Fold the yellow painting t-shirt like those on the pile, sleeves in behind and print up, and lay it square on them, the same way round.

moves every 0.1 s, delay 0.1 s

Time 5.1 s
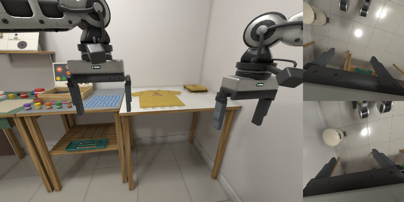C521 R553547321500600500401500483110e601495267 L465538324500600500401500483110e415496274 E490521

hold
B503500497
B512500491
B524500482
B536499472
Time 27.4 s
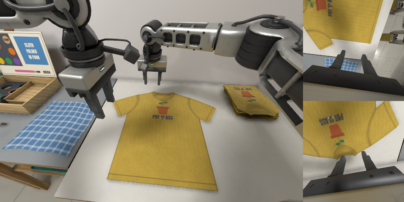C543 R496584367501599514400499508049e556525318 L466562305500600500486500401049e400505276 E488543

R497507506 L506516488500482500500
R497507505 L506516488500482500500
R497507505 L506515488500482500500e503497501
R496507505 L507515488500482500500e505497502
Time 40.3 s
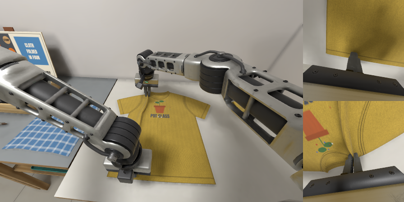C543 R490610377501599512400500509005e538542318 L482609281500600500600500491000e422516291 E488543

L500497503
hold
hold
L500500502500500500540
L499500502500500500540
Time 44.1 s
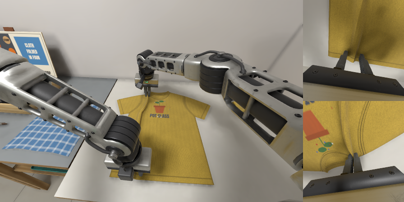C543 R490610377501599512400500509005e538542318 L482610282500600500600500491035e421517291 E488543

L499502500499500500497
hold
L499503501500500500497
hold
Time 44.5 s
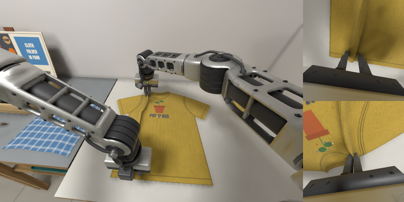C543 R490610377501599512400500509005e538542318 L482610282500600500600500491030e421517291 E488543

L500502500500499500497
hold
L500502500500500500497
hold
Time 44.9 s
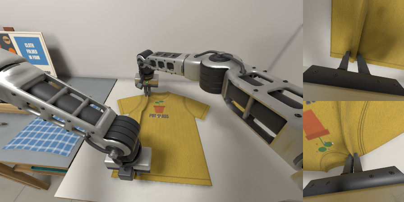C543 R490610377501599512400500509005e538542318 L482610282500600500600500492024e421517291 E488543

L499503500500500500497
hold
L499503500499500500497
hold
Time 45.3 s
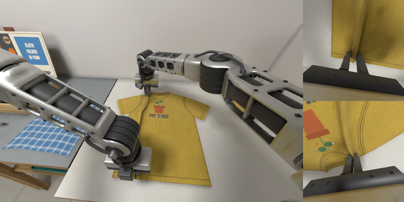C543 R490610377501599512400500509005e538542318 L482610282501600500600499492019e421517291 E488543

L500502500500500501497
hold
L500503500500500500497
hold
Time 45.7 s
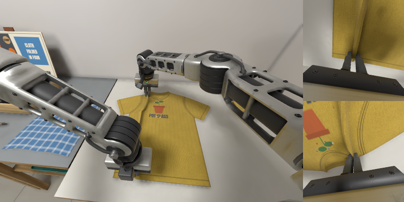C543 R490610377501599512400500509005e538542318 L482610282500600500600500492014e421517291 E488543

L499502500499500500497
hold
L499503501500500500497
hold
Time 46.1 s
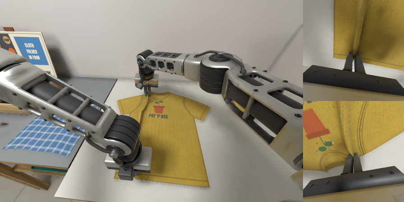C543 R490610377501599512400500509005e538542318 L482610282500600500600500491007e421517291 E488543

L499502500
hold
hold
L499502500500500500508
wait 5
R501499499500500499504 L499497500499500501504
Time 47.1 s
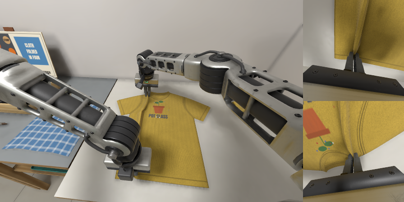C543 R490610377501599512400500509005e538542318 L482610282501600500600499491004e421517291 E488543

R501494499 L499492500
R502487500 L500486500500501501500
R502482500500501501500 L501482499
R503477500500501502500 L502478500500501502500
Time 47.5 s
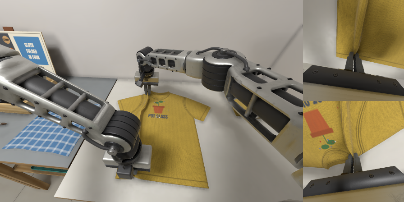C543 R491606376501599512400500509004e539540318 L482606282499600500600501491004e420515290 E488543

R505473500500501502500 L502474500500501503500
R508469499500502503500 L501469500500502503500
R510466499501503504500 L500466500500503504500
R512465500501504505500 L498465502501504505500
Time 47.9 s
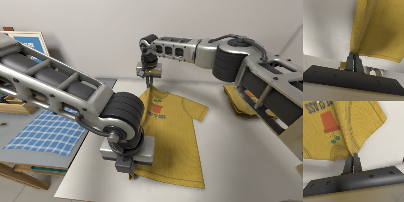C543 R493594376498599513401496511004e545534319 L482594282496600500599504488004e420508287 E488543

R514466500501506505500 L496466503501506506500
R516467499502507506500 L494467503501507506500
R516467499502508506500 L492467504501508507500
R517467500502508506500 L490467506501508507500
